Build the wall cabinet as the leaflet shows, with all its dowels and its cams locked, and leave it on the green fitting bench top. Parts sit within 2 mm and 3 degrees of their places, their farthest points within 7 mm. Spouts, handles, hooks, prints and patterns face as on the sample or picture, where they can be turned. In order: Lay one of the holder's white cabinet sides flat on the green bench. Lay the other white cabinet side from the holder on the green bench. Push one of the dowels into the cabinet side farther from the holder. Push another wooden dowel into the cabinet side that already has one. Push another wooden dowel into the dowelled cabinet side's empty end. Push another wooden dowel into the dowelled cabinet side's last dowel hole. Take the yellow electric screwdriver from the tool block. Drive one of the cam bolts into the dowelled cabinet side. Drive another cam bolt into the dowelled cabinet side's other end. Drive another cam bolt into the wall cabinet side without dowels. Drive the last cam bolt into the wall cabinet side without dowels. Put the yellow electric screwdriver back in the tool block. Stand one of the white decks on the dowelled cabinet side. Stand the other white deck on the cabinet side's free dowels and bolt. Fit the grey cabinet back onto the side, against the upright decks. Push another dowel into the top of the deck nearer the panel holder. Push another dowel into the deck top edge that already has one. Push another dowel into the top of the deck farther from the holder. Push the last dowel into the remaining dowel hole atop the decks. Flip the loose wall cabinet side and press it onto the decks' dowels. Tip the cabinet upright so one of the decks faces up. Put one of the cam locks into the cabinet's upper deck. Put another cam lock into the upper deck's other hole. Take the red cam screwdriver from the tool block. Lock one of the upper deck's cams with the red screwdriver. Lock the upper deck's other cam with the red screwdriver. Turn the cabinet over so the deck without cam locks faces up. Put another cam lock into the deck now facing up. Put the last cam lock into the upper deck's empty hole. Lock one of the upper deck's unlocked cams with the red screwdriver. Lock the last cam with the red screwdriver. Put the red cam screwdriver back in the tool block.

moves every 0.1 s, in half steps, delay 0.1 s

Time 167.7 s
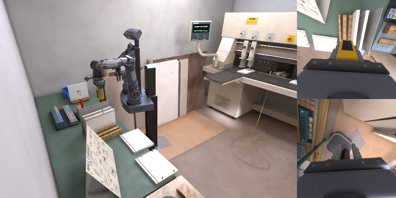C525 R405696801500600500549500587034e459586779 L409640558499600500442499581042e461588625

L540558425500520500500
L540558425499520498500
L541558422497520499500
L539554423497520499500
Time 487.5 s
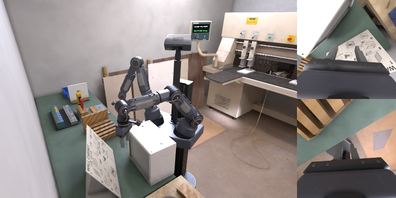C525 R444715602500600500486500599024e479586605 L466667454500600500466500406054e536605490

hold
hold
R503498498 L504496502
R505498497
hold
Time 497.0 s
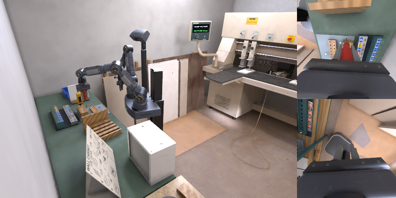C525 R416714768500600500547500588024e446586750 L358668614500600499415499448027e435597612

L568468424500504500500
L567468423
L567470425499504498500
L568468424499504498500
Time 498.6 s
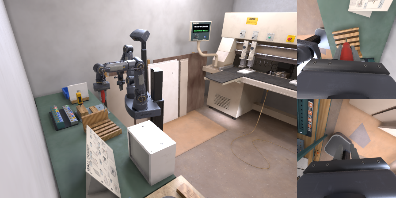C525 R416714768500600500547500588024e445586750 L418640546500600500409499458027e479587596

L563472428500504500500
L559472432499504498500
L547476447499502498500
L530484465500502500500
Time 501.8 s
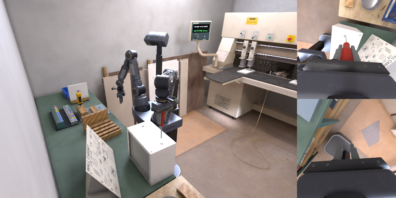C525 R427715682500600500519500598024e461586674 L518632455500600500423500436027e536589530

L517502501500498500500
L517506501
L510510501
L504508502
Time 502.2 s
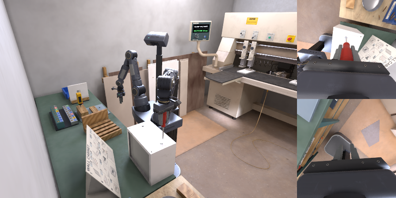C525 R427715682500600500519500598024e461586674 L520633455500600500424500435027e537589530

hold
hold
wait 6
L504496502
hold
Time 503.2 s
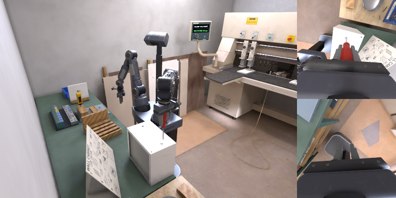C525 R427715682500600500519500598024e461586674 L520634455500600500424500435027e537589530

L504496502
hold
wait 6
L496510509
L490522514500498500500
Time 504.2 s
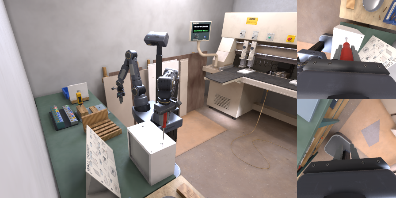C525 R427715682500600500519500598024e461586674 L521634455500600500424500435027e537589530

L488526515
L491526513
L496522509
L500516504
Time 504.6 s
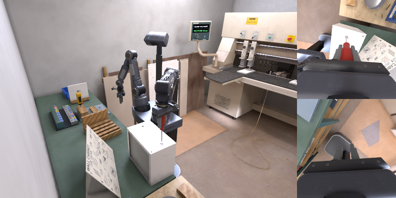C525 R427715682500600500519500598024e461586674 L519640457500600500424500435027e539588532

L501514502
L501514502
L501514502
L501512502
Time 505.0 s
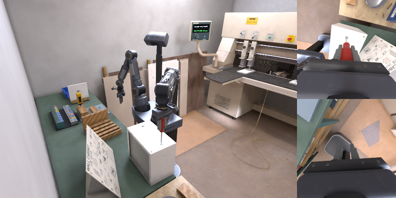C525 R427715682500600500519500598024e461586674 L518644457500600500424500435027e539588533

L501510502
hold
hold
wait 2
L501510502500516500500
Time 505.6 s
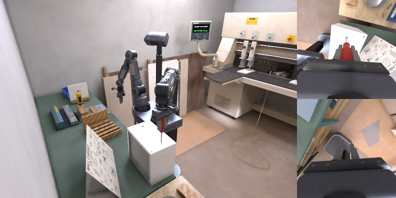C525 R427715682500600500519500598024e461586674 L518644458500600500424500435027e539588533

L501510502500536500500
L501510502502566499500
L501510502502594499500
L501510502502608499500
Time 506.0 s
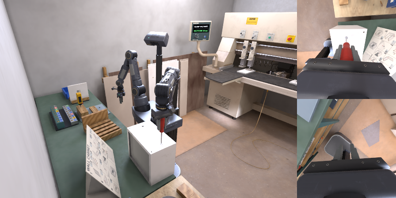C525 R427715682500600500519500598024e461586674 L518644458500600500406500465027e540588533

L501510502500610500500
L501510502502610499500
L501510502502610499500
L501510502502610499500
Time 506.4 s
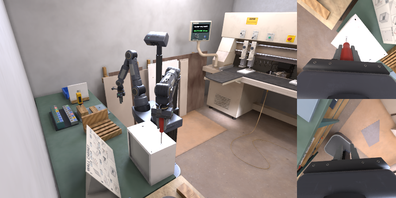C525 R427715682500600500519500598024e461586674 L518644458500600499410500544027e540588533

L502510503500610500500
L502510503502610499500
L501510502502610499500
L503510501502612499500
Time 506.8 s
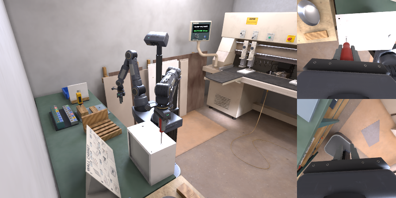C525 R427715682500600500519500598024e461586674 L519644458500600499470501595027e541588533

L503510501502608499500
L503510501502608499500
L503510501502610499500
L503510501502602499500
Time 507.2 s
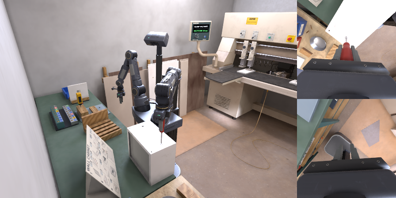C525 R427715682500600500519500598024e461586674 L519644458500600499548501588027e542588533

L501510502502594499500
L501510502502576499500
L501510502502560499500
L503510501502540499500
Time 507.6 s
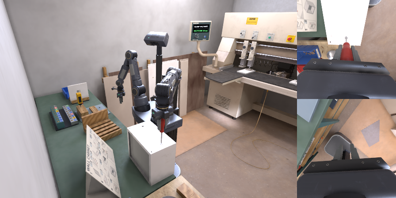C525 R427715682500600500519500598024e461586674 L519644458500600499590501544027e542588533

L503510501502526499500
hold
L501510502502506499500
hold
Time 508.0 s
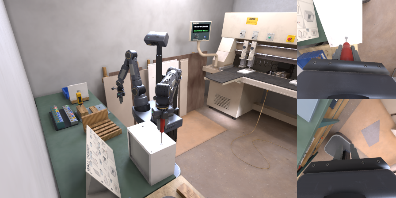C525 R427715682500600500519500598024e461586674 L519644457500600499595501530027e542588533

hold
hold
hold
L502504503502494499500
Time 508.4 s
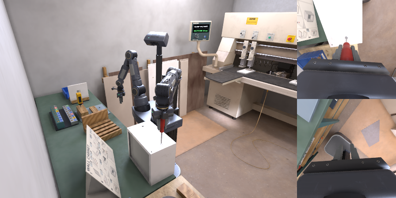C525 R427715682500600500519500598024e461586674 L519644457500600499596501530027e542588533

L502498503502484499500
L502480503502482499500
L500462507502484499500
L493462516500470500500
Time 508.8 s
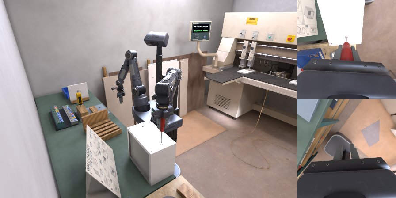C525 R427715682500600500519500598024e461586674 L519641458500600500592500539027e542589533

L485472526500450500500
L482482535500428500500
L477484543500412500500
L473484547501404502500
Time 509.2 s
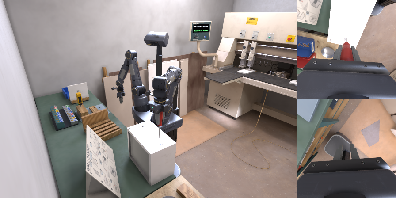C525 R427715682500600500519500598024e461586674 L515636463501600500567500574027e543588535

L471484549501400502500
L471486549500398500500
L473488547500398500500
L473490547500400500500
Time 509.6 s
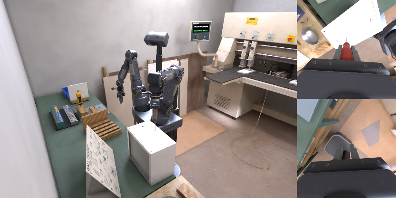C525 R427715682500600500519500598024e461586674 L509633473500600500500500600027e547586540

L473492547500400500500
L471494549500398500500
L471496549501396502500
L472500546501398502500
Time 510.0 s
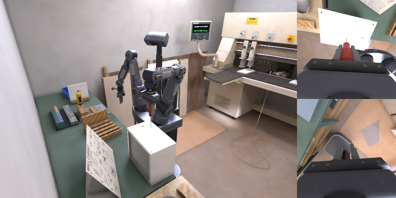C525 R427715682500600500519500598024e461586674 L503632483501600500432501573027e550586543

L472502546500398500500
L472504546500400500500
L473504547500400500500
L474504545501408502500
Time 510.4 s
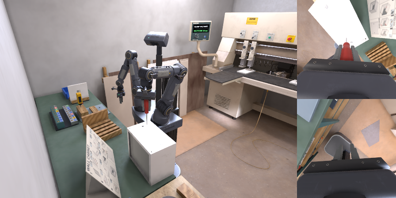C525 R427715682500600500519500598024e461586674 L496633493501600500400501506027e553586545

L478504540501416502500
L484504531500434500500
L489502521500456500500
L495500510500478500500
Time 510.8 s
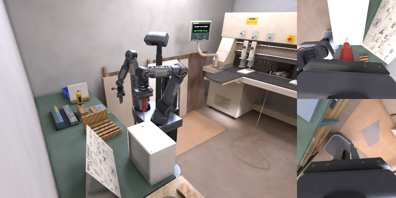C525 R427715682500600500519500598024e461586674 L492634500501600500412501453027e554586546

hold
hold
hold
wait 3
L498512508498500501500
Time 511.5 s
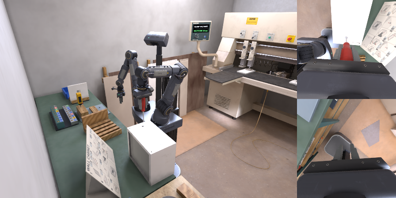C525 R427715682500600500519500598024e461586674 L491634501500600500415501448027e554586546

L495524515
L493528516
L494526513
L498522508
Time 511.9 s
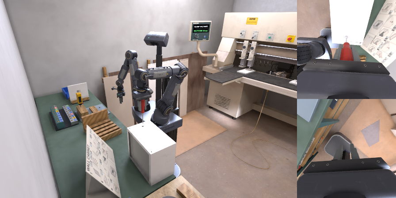C525 R427715682500600500519500598024e461586674 L490639503500600500415500448027e555586547

L500516504
L501514502
L500514500
L500516500
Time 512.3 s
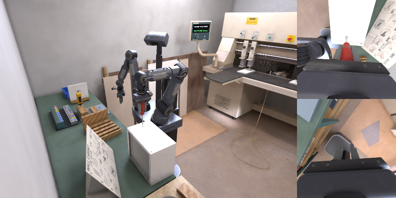C525 R427715682500600500519500598024e461586674 L490643504500600500415500448027e555586547

L501514502
L501510502
L500510500501500502500
L500510500
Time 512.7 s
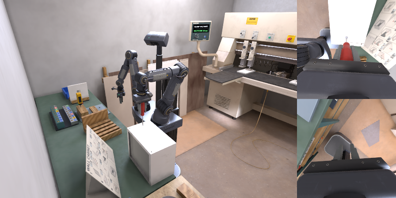C525 R427715682500600500519500598024e461586674 L490644504500600499415500448027e555586547

hold
hold
L500510500501516502500
L500510500501536502500
L501510502500564500500
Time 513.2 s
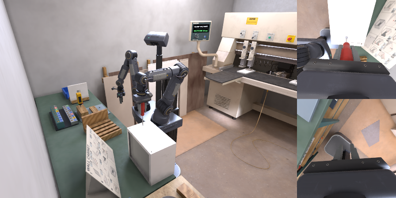C525 R427715682500600500519500598024e461586674 L490644504500600500413500451027e555586547

L501510502500588500500
L501510502500602500500
L501510502500606500500
L501510502500606500500
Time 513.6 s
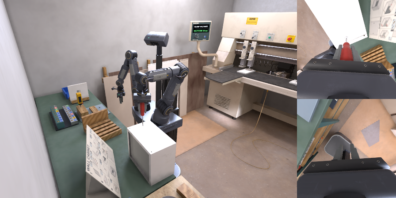C525 R427715682500600500519500598024e461586674 L490644504500600499400500507027e556586547

L500510500500606500500
L500510500502604499500
L502510499502606499500
L502510499500606500500
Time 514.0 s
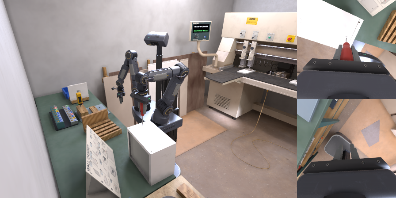C525 R427715682500600500519500598024e461586674 L490644504500600499433501574027e556587547

L502510499500606500500
L500510500500604500500
L500510500500604500500
L500510500500604500500
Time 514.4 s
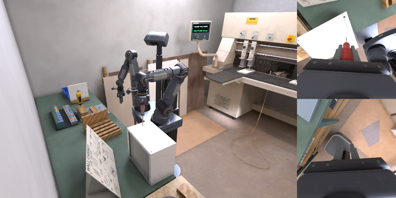C525 R427715682500600500519500598024e461586674 L491644504500600499504501600027e556587547

L502510499500602500500
L499510498500598500500
L499510498502592499500
L500510500502576499500
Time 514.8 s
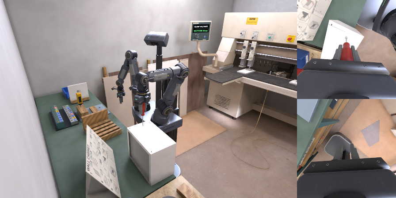C525 R427715682500600500519500598024e461586674 L491644504500600499570501571027e557587546

L500510500500560500500
L500510500500544500500
L502510499500528500500
L502510499500514500500
